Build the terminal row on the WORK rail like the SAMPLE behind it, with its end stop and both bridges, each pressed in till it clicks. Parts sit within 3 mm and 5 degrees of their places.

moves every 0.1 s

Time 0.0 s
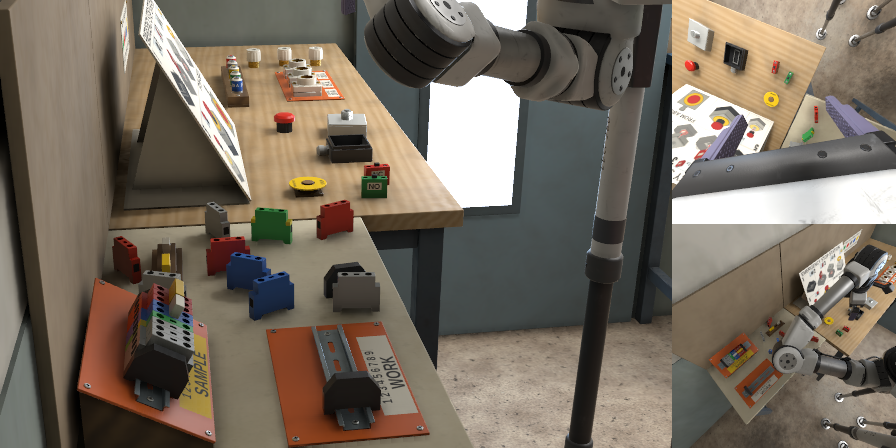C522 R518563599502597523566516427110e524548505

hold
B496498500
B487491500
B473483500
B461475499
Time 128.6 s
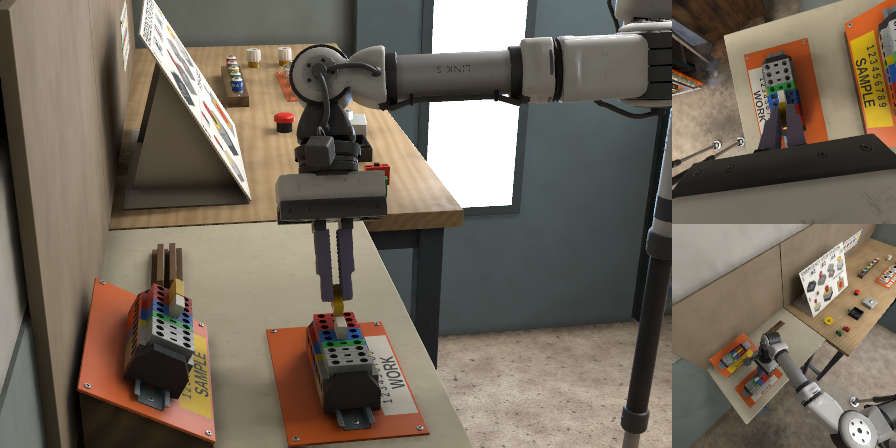C522 R502613479506588453401499485009e589556509

R503505501
R501501500
R499501500501500500500
R499502501502500501500
R499504501502500501500
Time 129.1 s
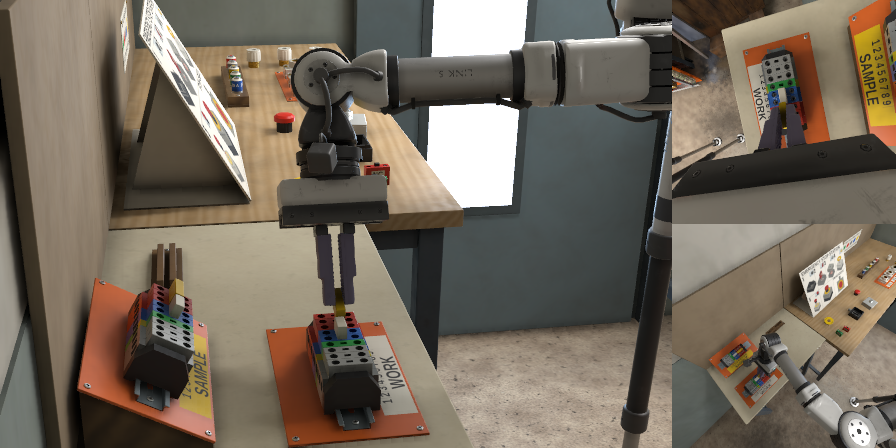C522 R503614479506589456401499485009e590557509

R499504501502500501500
R499506501503500501500
R499506501503501501500
R499507501503501501500
R499506501
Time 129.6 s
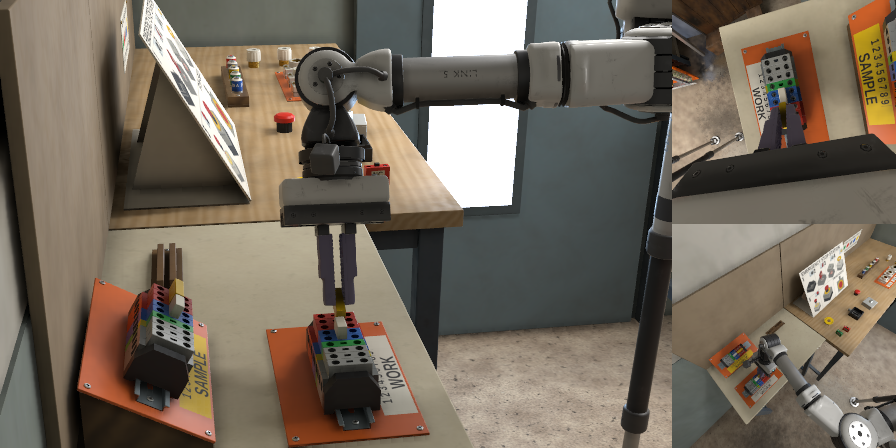C522 R503614479505590458401498485009e590558509

R500506501503500500500
R500505501
R499505501
R500505502
R500505501
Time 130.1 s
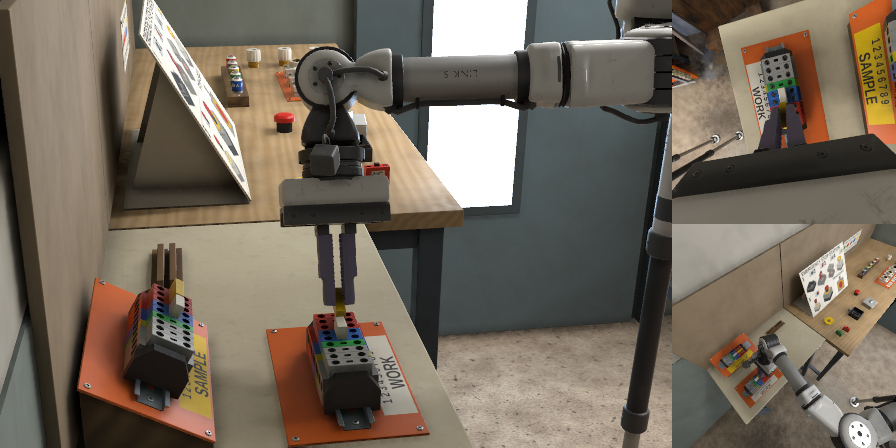C522 R503614479505591458401499485009e590558509

hold
R499505501
R498505502
hold
R499505503
hold
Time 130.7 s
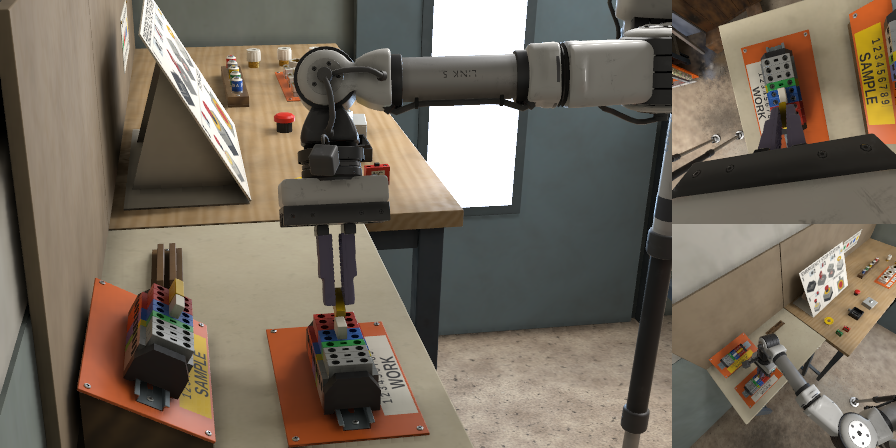C522 R503614479505591459401499485009e590558509

R500504504
hold
R501505503
hold
hold
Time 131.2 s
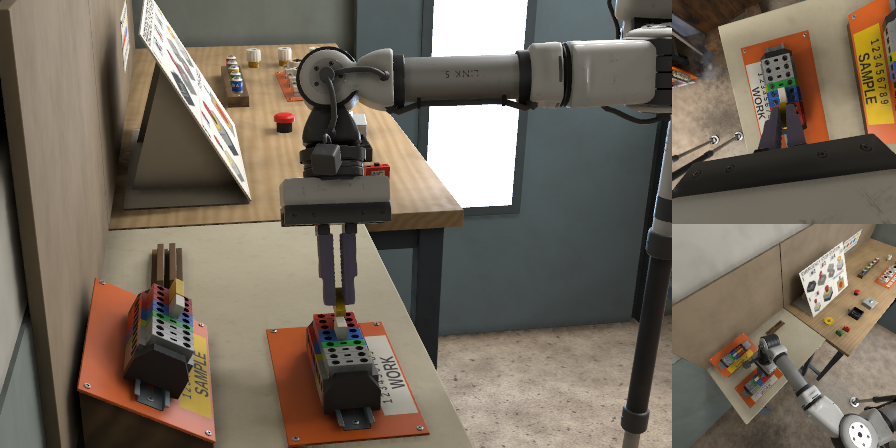C522 R503614479504591458401498485009e591558508

R502504503
R501505502
R501505501
R500505501
R499505500
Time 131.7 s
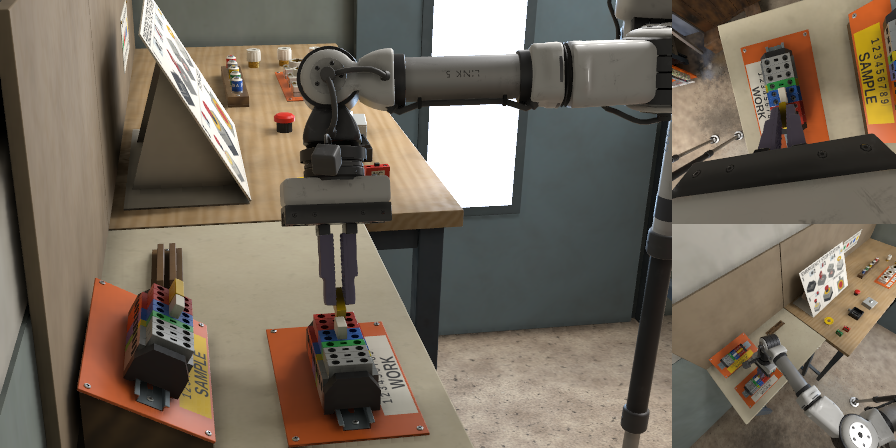C522 R503614479504591459401498485009e591558508

hold
R498505500
hold
R497504500
R496505501
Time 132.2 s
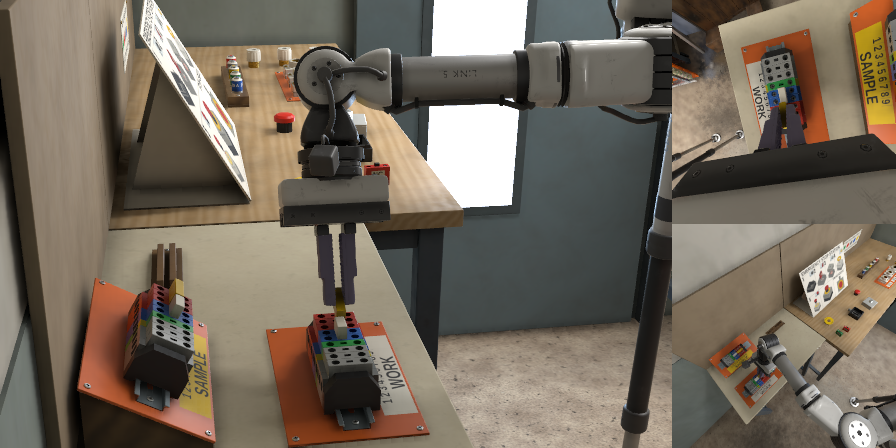C522 R503614479506591459401499485009e590558509

hold
R498504502
R498505503
R497505504
R498504504
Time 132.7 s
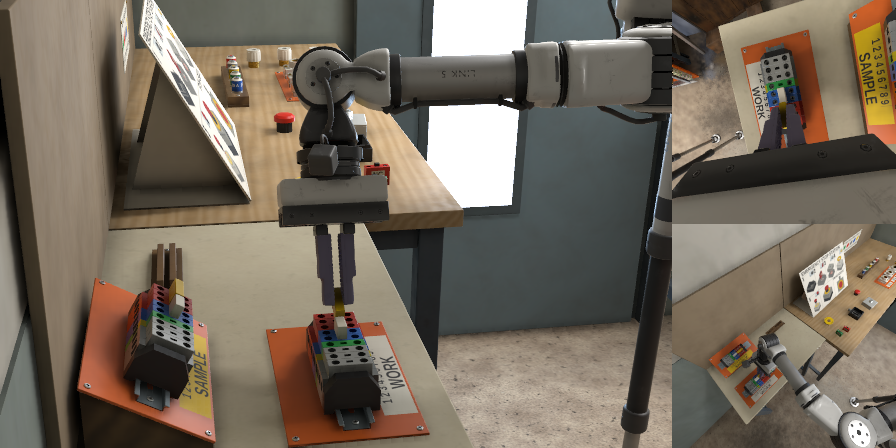C522 R502614479506591459401499485009e590558509

R499504505
R500505506
hold
R501504506
R501505505
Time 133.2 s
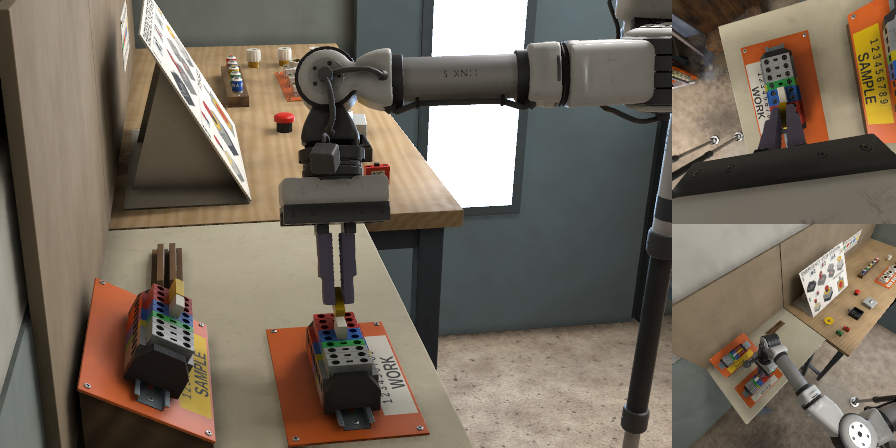C522 R502614480505591458401498485009e590558508

R501505501
R500505499502501500500
hold
R500505499
hold
hold
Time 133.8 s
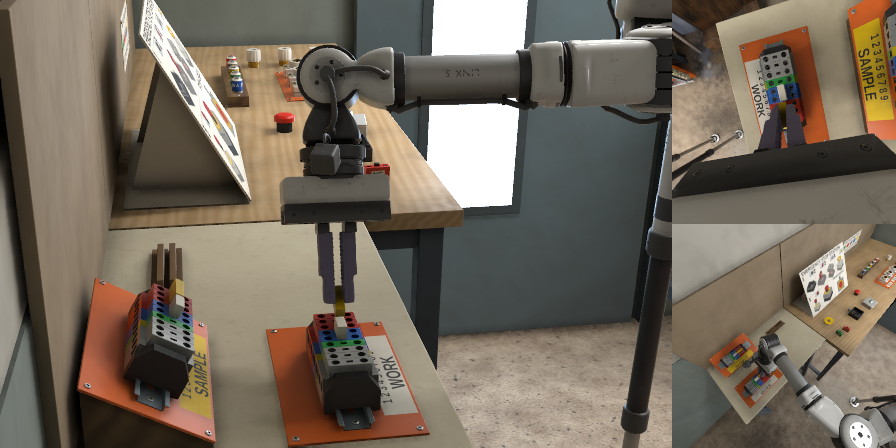C522 R502614480504591460401498486009e591558508

R501504498
R502504498
R502505497
R502505497500500499500
R502505496
R503504495
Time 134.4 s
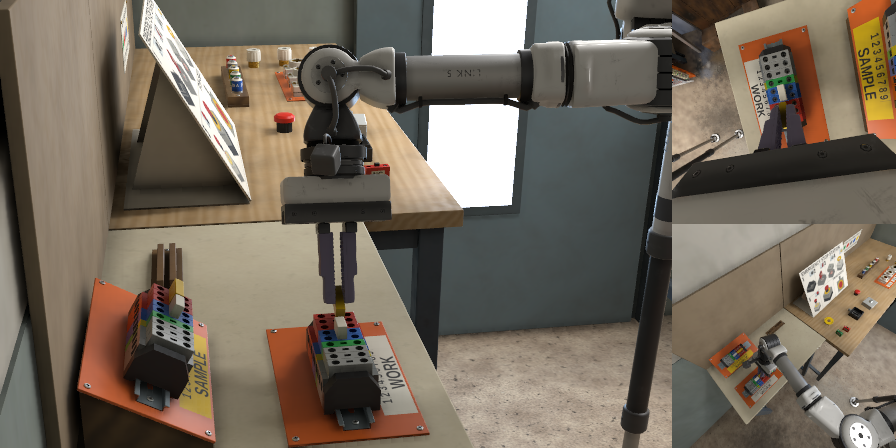C522 R503614480504592461401498487009e591558508

R503505494
R502505494
R501505493
R501504492
R500501499500500500500
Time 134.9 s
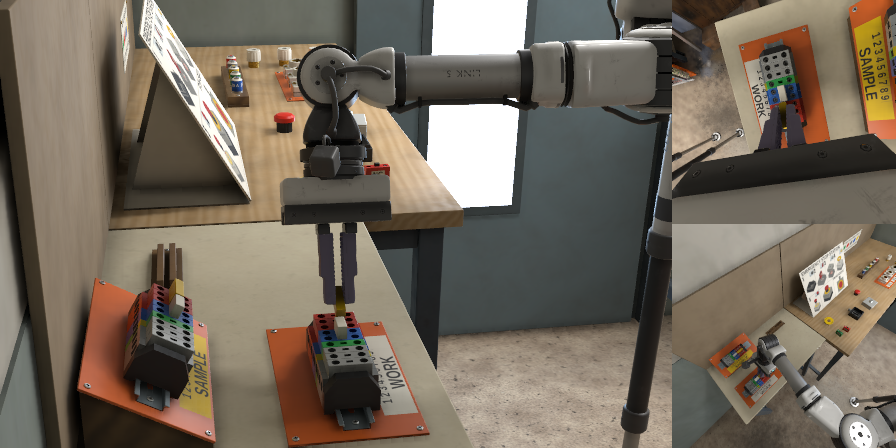C522 R503614479504592461401499487009e591558508

hold
hold
hold
hold
R500503499496499499500
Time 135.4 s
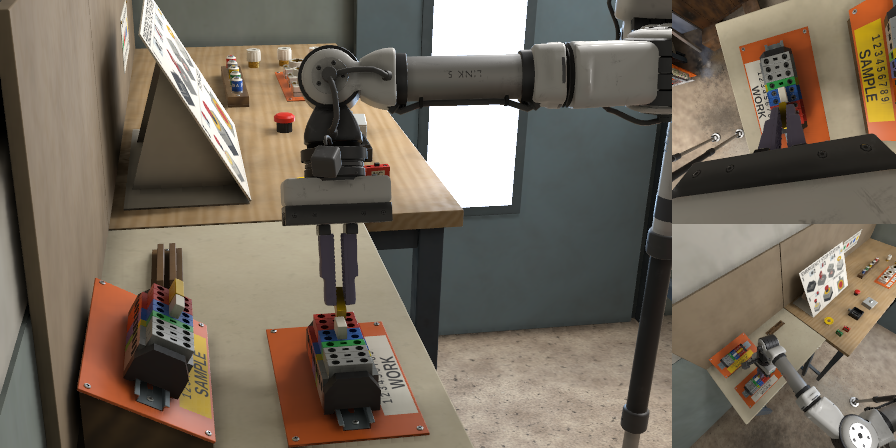C522 R503614479504592461401499487009e591558508

R500504499492498498500
R500504498493498498500
hold
hold
R499504495
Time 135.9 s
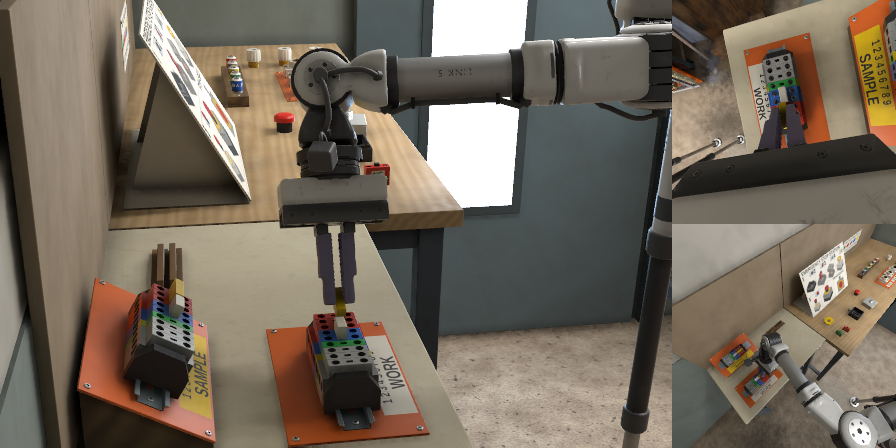C522 R503614480507589454401500485009e589557509

R498502493
R498498494
R498493497
R498488506499500500500
R498487516
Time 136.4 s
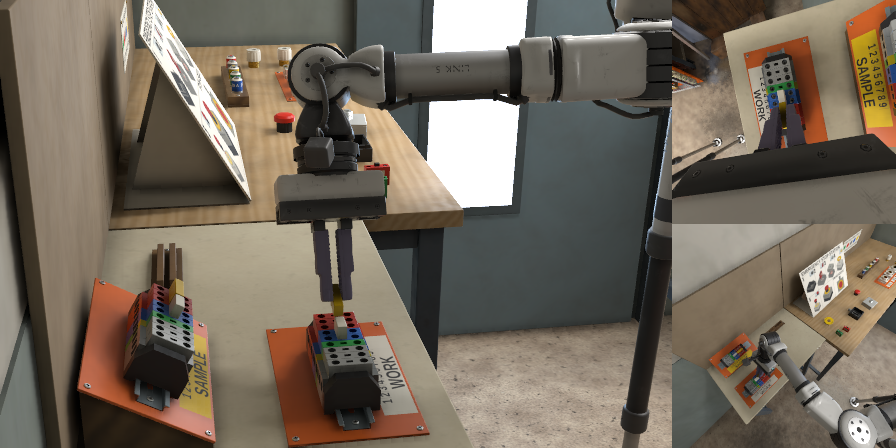C522 R502612479507589455401500485009e589556509

R497491515
R499497507
hold
hold
hold
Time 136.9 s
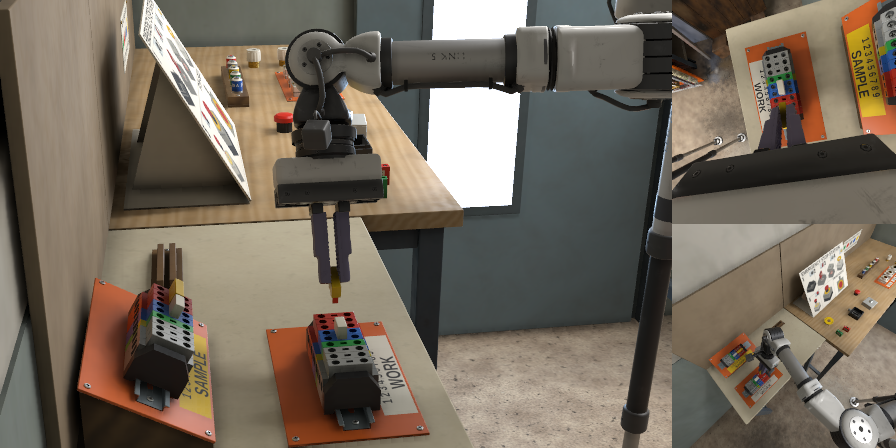C522 R501609483507589454401500485009e588555510

R501500494
R502501488501500500500
R503501486
R502501489
R501501494
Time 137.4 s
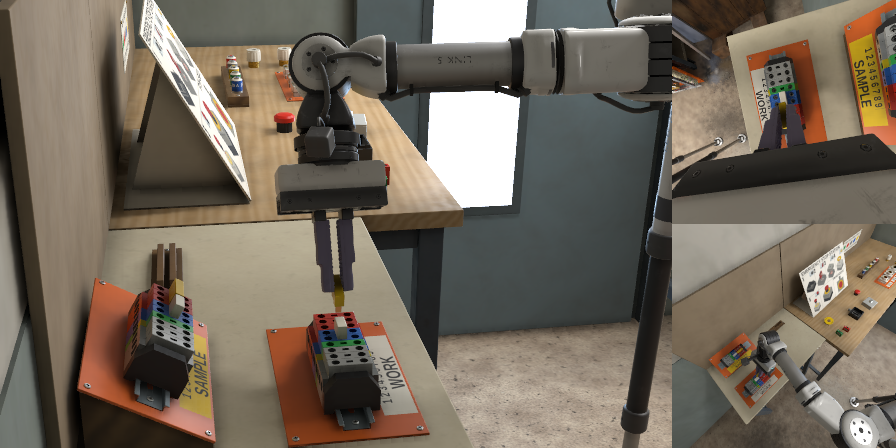C522 R502610478507589455401500485009e589555510

R500501497
R500503499
R500506500
R500507501
R500506500
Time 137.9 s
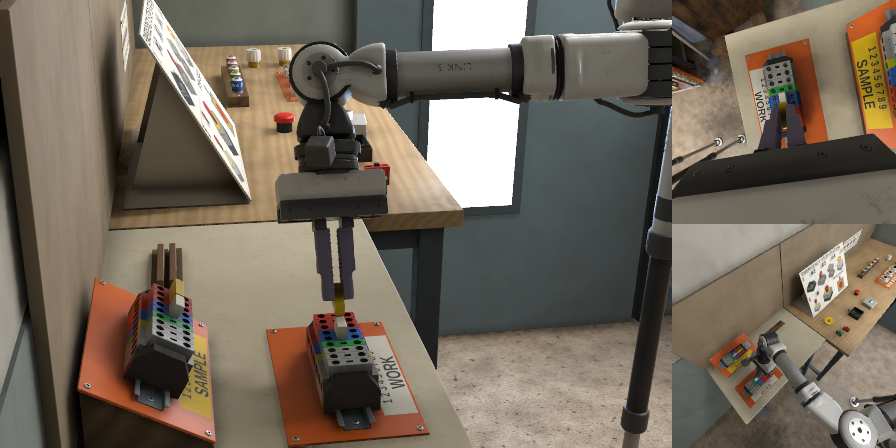C522 R502612478507589455401500485009e589556509

R500504500
hold
hold
R500506500
R500512500
R500516500
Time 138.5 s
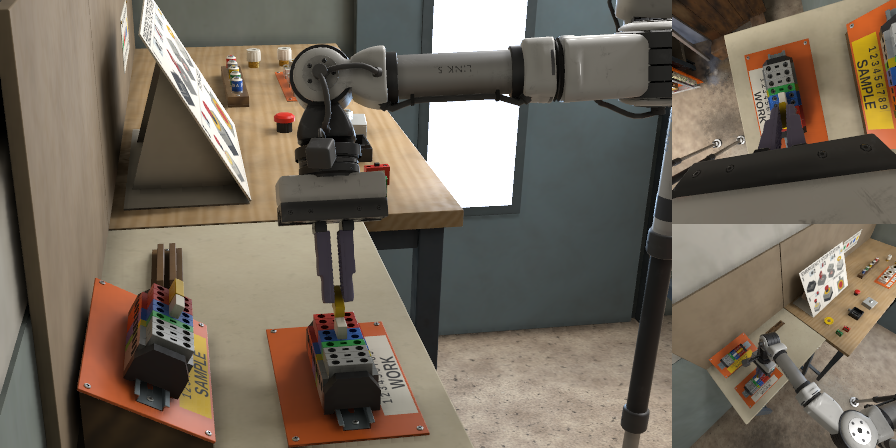C522 R502612478507588454401499485009e589557509

R500519500
hold
R500516499
R500510498
R500503498
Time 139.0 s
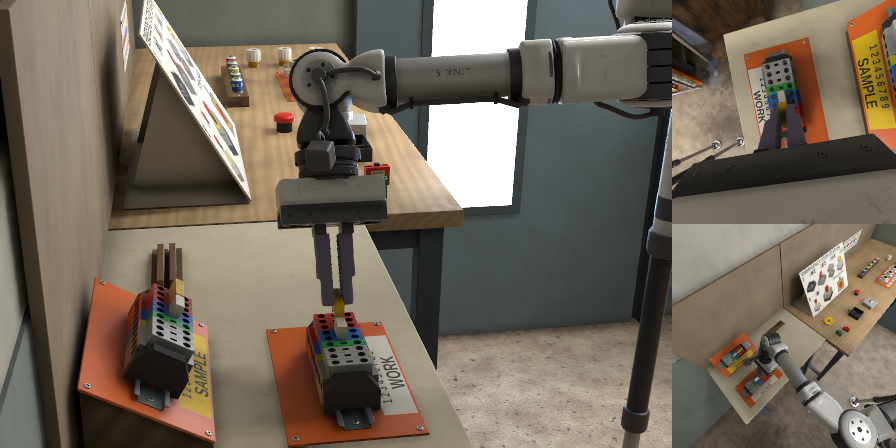C522 R502613478507588453401500485009e589557509

R500500498
R500498498
hold
hold
hold
R501501498
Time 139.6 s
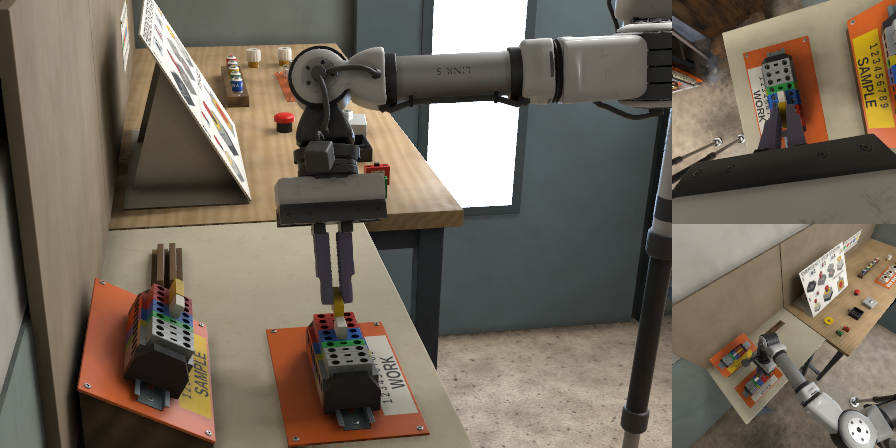C522 R502613478507589455401500485009e589557509

R501503498
R501508498
R501512498
R501515498
R501519498
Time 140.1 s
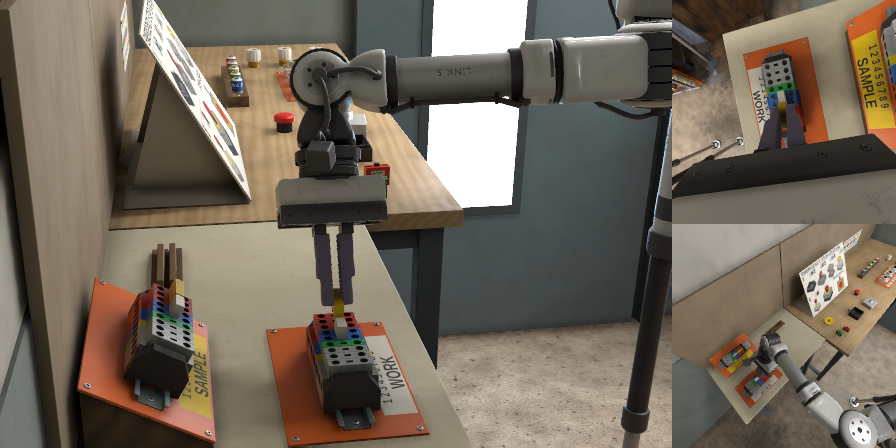C522 R502614478506588453401499485009e589557509

R501520498
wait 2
R501517497
R501518497
R501520497
R501523497
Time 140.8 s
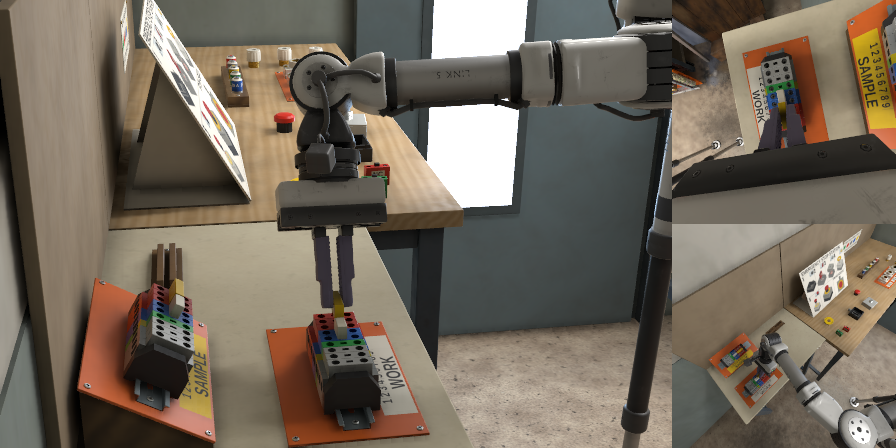C522 R502614479506588453401499485009e588558509

hold
R501523496
hold
hold
R501524496
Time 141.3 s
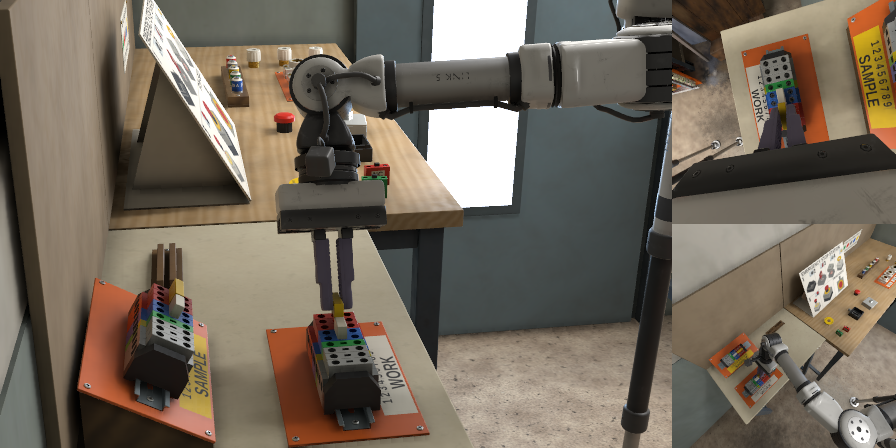C522 R502615479506588453401499485009e588558509

R501526496
R501526495
hold
hold
hold
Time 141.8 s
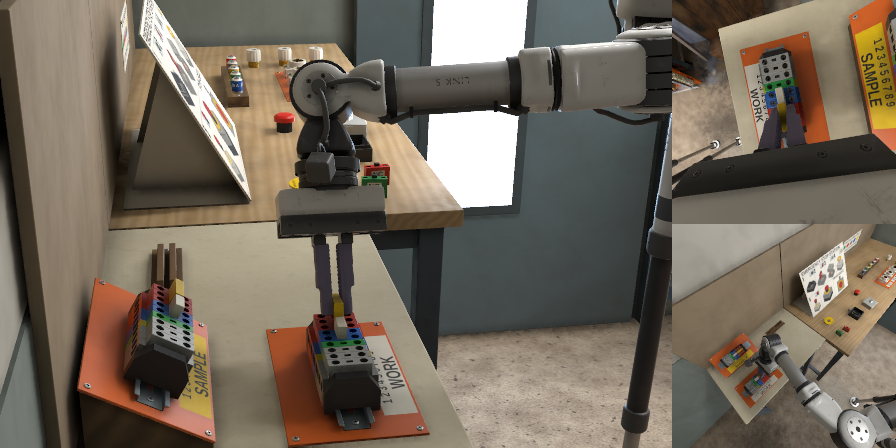C522 R502617479506588453401499485009e588559509

R501525496
R501527496
R501527496
hold
hold
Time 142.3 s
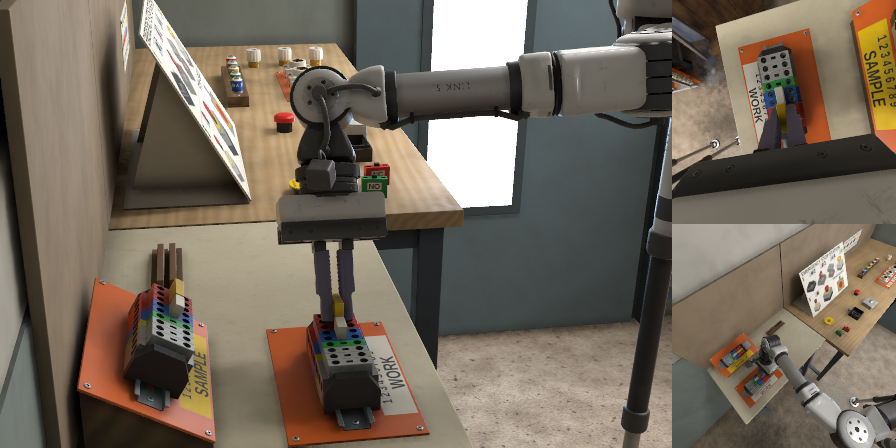C522 R502618479506589454401499485009e588560509

R501507496
R501494496
R501485496
R501478496
R502480497
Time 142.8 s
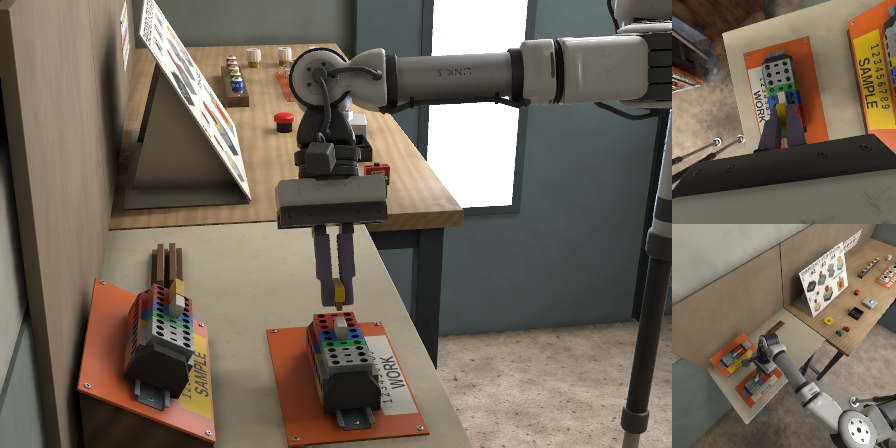C522 R502612478507589455401500485009e589557509

R500486501
R497489511
R496490519
R497493516
hold
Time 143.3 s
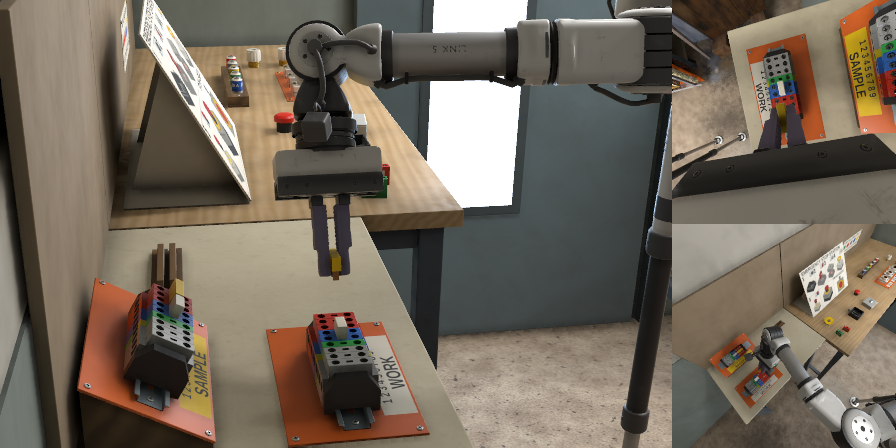C522 R501607483507589455401500485009e588553510

hold
hold
hold
R501503496501500500500
R502505492502500501500
R502507491503500501500
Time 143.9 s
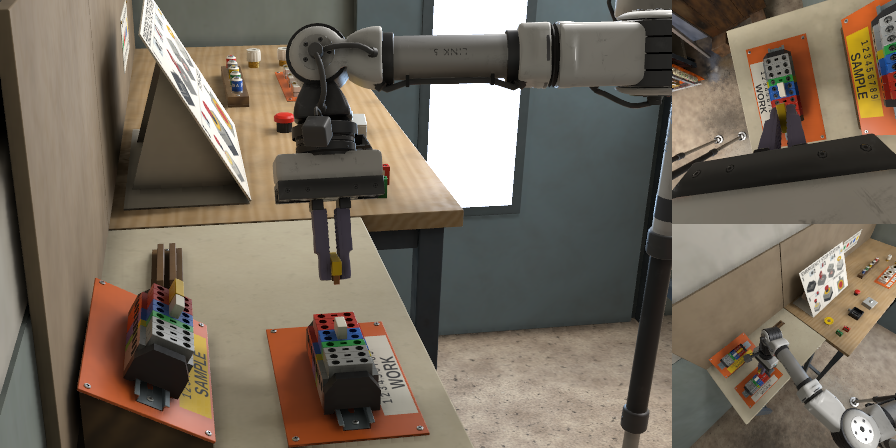C522 R502608482507590456401500485009e589554510

R501506493
R500505495502500500500
R500504498
R500505500
R500506500
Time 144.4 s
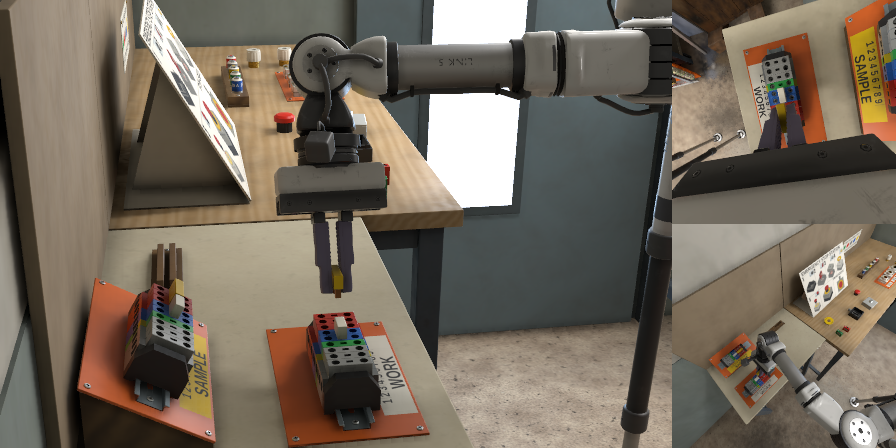C522 R502611480506591459401500485009e589556509

R500507500
R500507500
hold
hold
hold
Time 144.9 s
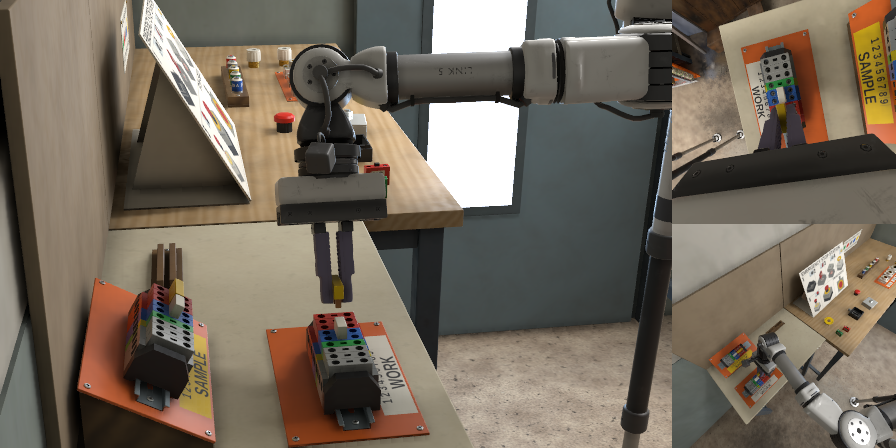C522 R502613480506591459401500485009e589557509

R500505500
R500511500
R500513500
R500510500
hold
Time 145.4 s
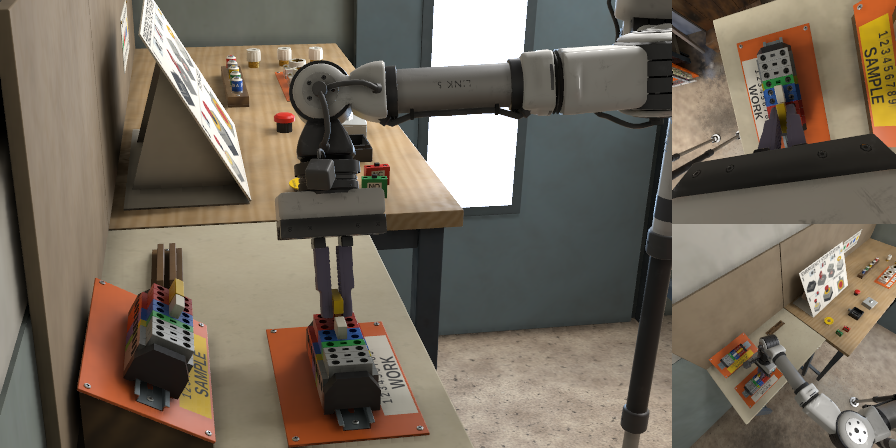C522 R502618480506591459401500485009e589559509

R500501500
R500494500
R500488500
R500488500
R500492500
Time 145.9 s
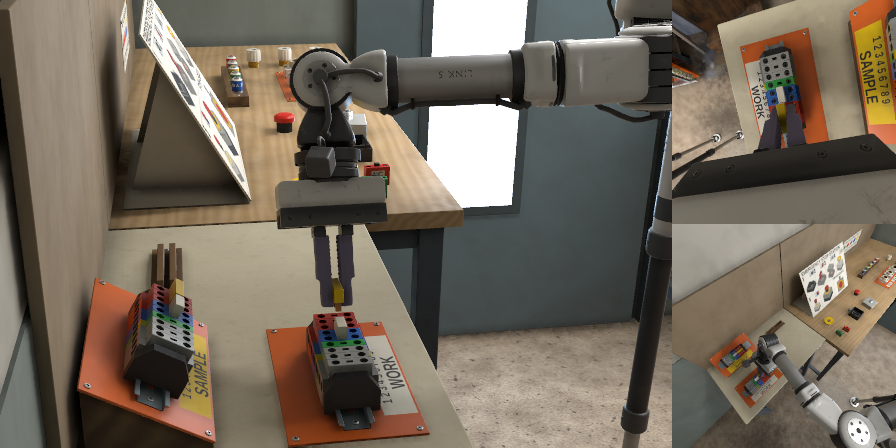C522 R502614480506591459401500485009e589557509

hold
hold
hold
R500502500
R500504500
R500507500
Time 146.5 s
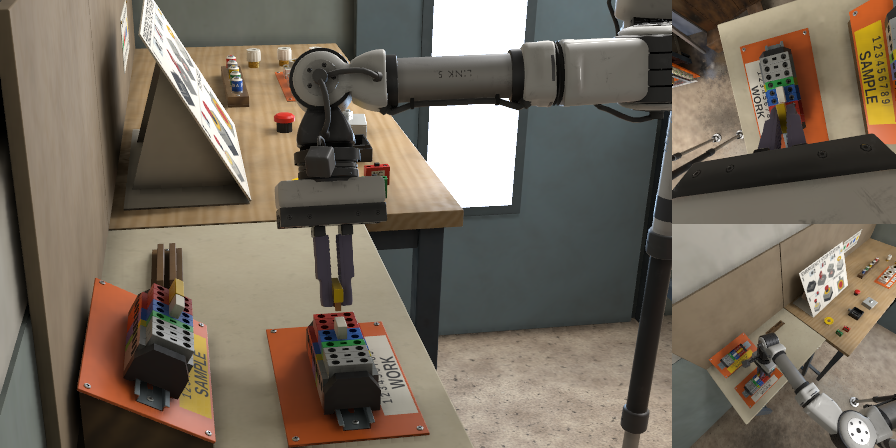C522 R502615480506591459401500485009e589557509

R500510500
R500512500
R500511500
R500507500
hold
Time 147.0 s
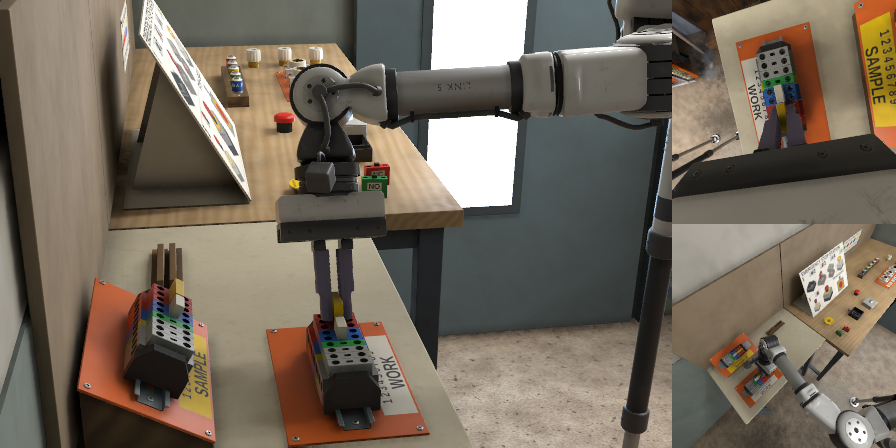C522 R502618480506591459401500485009e589559509

hold
R500505500
R500507500
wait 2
R500510500
R500513500
hold
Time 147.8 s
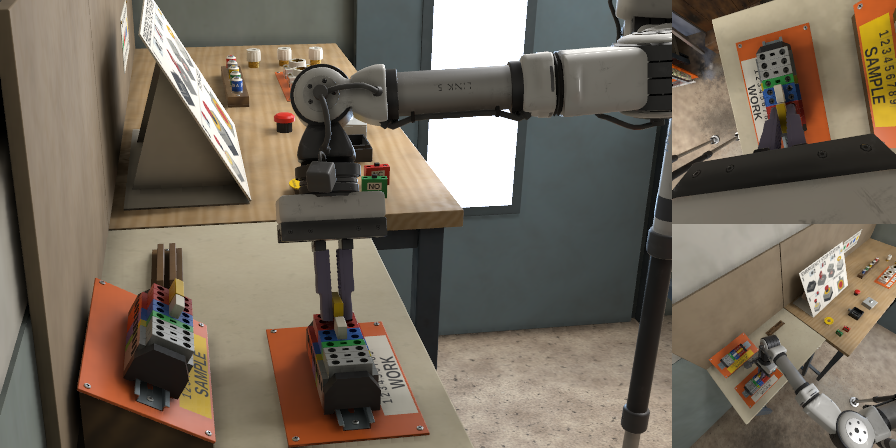C522 R502618480506590458401499485009e589560509

R500514500
hold
hold
R500517500
R500519500
R500520500
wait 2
R500523500
R500526500
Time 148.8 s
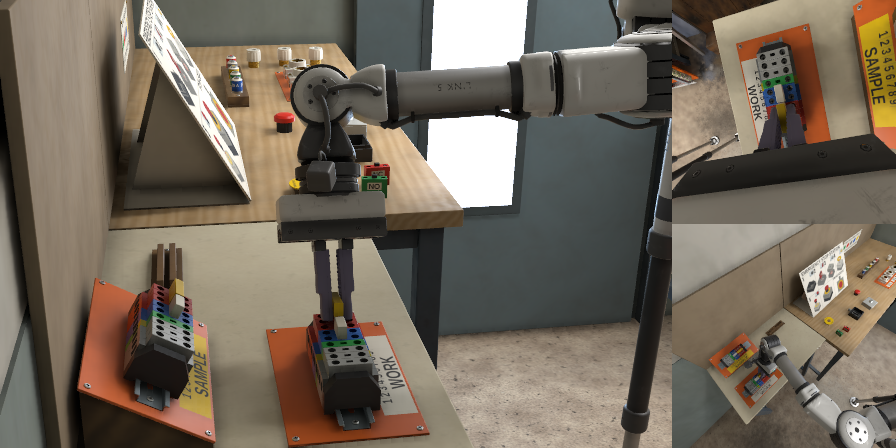C522 R502618480506590457401499485009e589560509

hold
hold
R500511500
R500497500
R500487500
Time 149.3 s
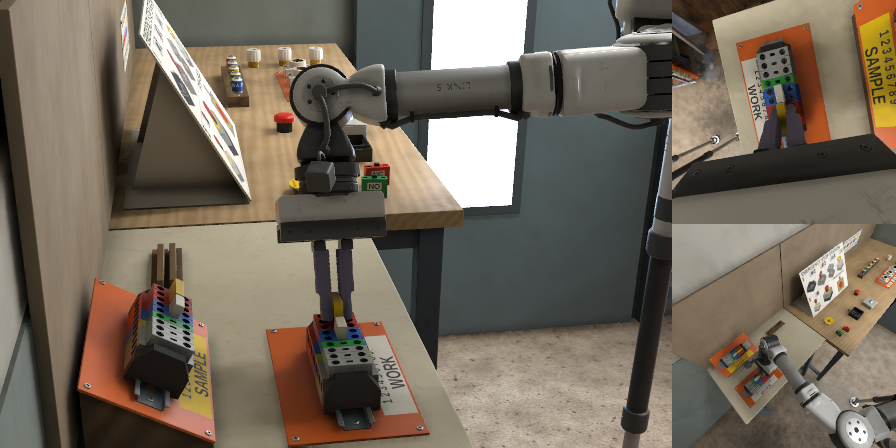C522 R502618480506591458401500485009e589559509

R500479500
R501480500
R500486502
R497489510
R496489519
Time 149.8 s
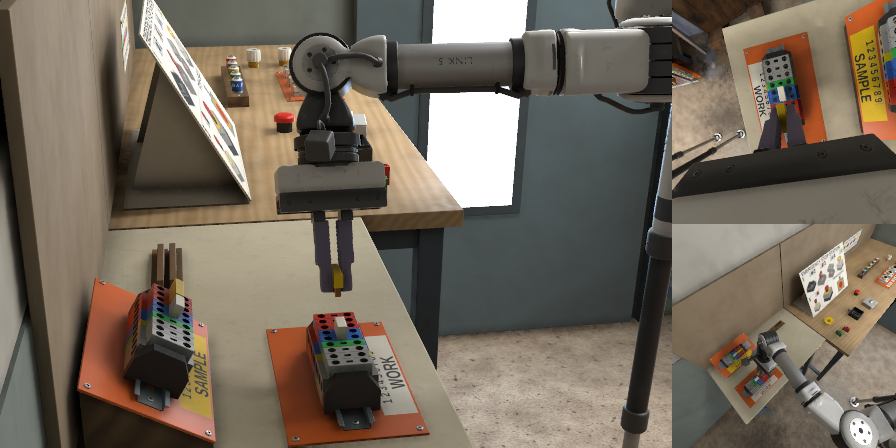C522 R502610481506591459401500485009e589555510

R497493516
hold
hold
hold
hold
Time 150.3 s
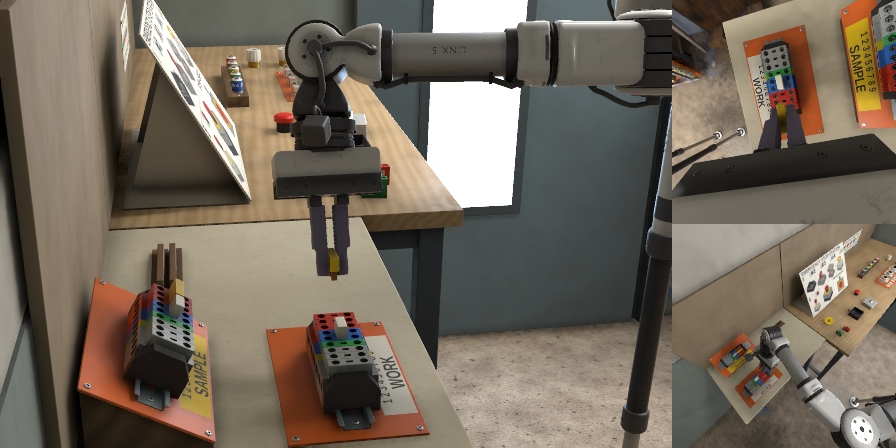C522 R501608485506591459401500485009e588554510

R501505497503500500500
R501510492506500501500
R502514490507500501500
R502515490507500501500
R502515493506500501500
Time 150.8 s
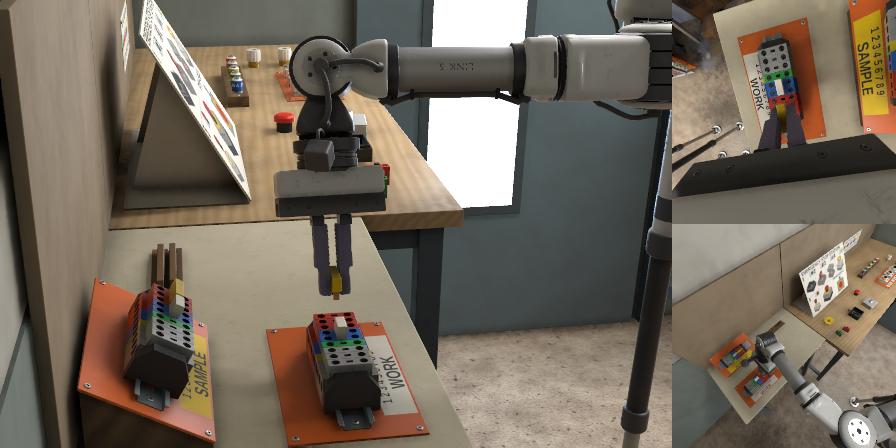C522 R502613482506594467401501485009e589558509

R501515495504500501500
R500511497
R500507499
R500503500
hold
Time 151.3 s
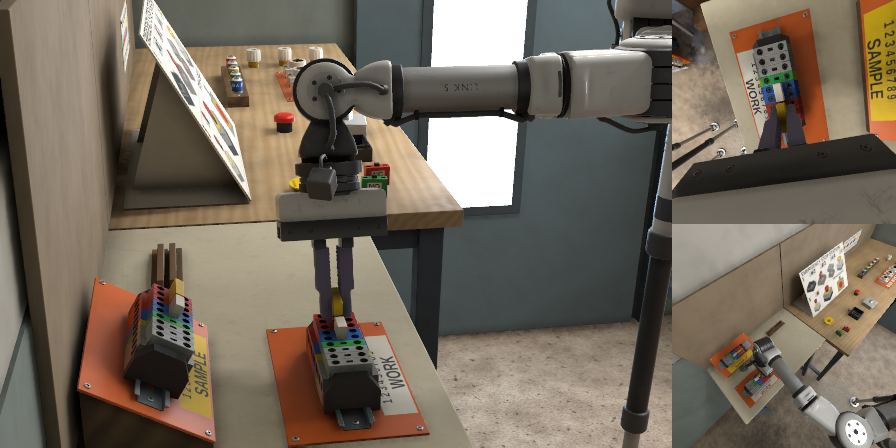C522 R502618480505595471401500485009e589561509

hold
hold
R500502501
R501503501
R501503500
R500502500
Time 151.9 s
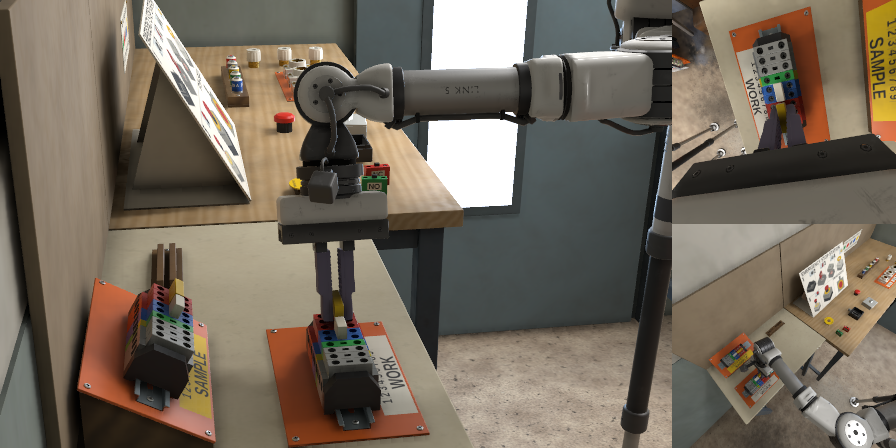C522 R502619480505595470401500485009e590561508

R500502500
R500503500
R500500500
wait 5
R500500500500500500510
R499500500501500500504
hold
hold
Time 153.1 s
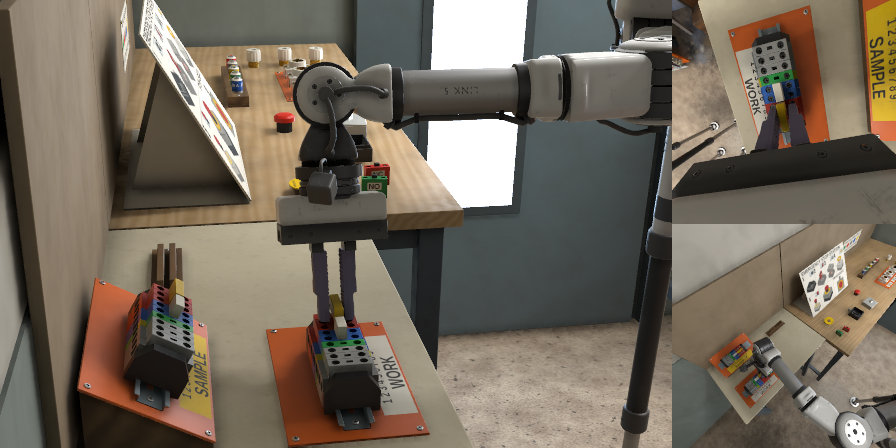C522 R502619480505596471401501485016e589561508

hold
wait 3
R500498500
R500497500500500500487
R500497500
hold
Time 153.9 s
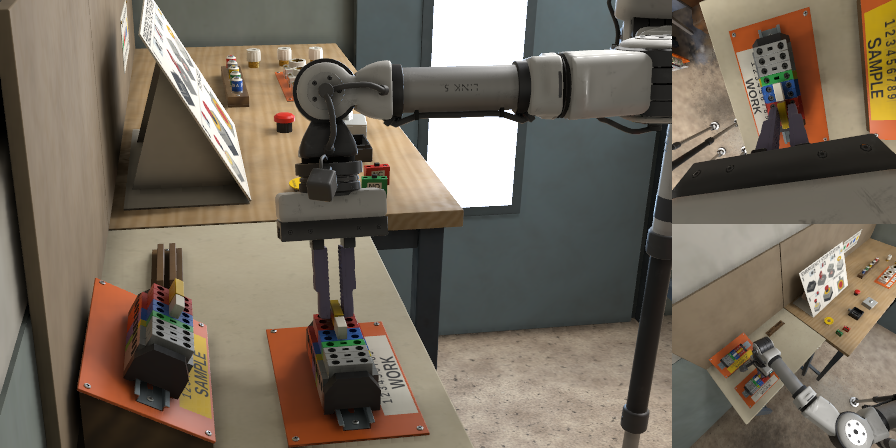C522 R502618480505596471401500485013e589561509

hold
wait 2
R500501500
R500505500
R500509500
R500513500
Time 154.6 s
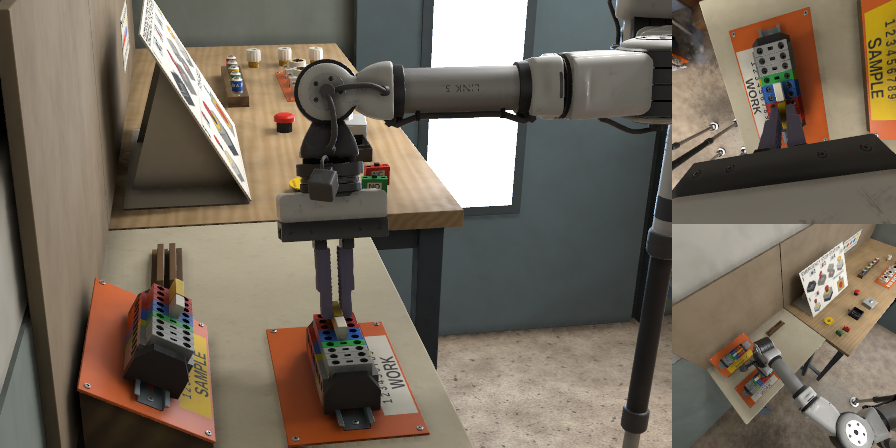C522 R502618480504596471401500485009e589561508

R500515500
R500516500
R500515500
R500510500
R500504500
